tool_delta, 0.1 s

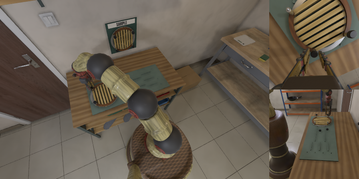R -396 863 533, -1 100 0, -8 0 -100, 36. Camera 938, 0 86 51, 100 -1 0

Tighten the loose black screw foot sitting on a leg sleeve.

R500500500501500445500
